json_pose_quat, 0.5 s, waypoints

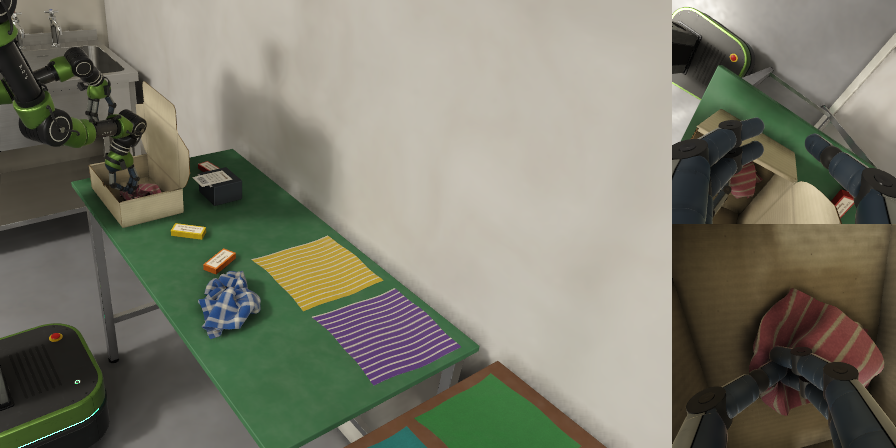R 441 4 38, 17 0 -99, 99 0 17, 0, tips 0 -6 141, 12 -4 144, -12 2 146. L 457 247 193, 1 -4 -100, 87 50 -1, 36, tips 0 28 146, 12 -26 147, -12 -25 146. Base. Camera -137 -1827 1071, 54 66 -52, 80 -59 9
{"right": {"position": [0.441, 0.004, 0.038], "rotation": [0.062, 0.704, 0.705, 0.060], "gripper": 0.000, "thumb": [0.000, -0.006, 0.141], "index": [0.012, -0.004, 0.144], "middle": [-0.012, 0.002, 0.146]}, "left": {"position": [0.457, 0.247, 0.193], "rotation": [0.014, 0.502, 0.865, -0.015], "gripper": 0.036, "thumb": [0.000, 0.028, 0.146], "index": [0.012, -0.026, 0.147], "middle": [-0.012, -0.025, 0.146]}, "base": [0.000, 0.000, 0.000]}

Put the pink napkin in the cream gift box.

{"right": {"position": [0.438, 0.004, 0.036], "rotation": [0.057, 0.704, 0.706, 0.057], "thumb": [0.000, 0.014, 0.129], "index": [0.012, -0.018, 0.135], "middle": [-0.012, -0.018, 0.134]}, "left": {"position": [0.452, 0.245, 0.192], "rotation": [0.002, 0.520, 0.854, 0.000], "thumb": [0.000, 0.027, 0.145], "index": [0.012, -0.026, 0.146], "middle": [-0.012, -0.026, 0.146]}}
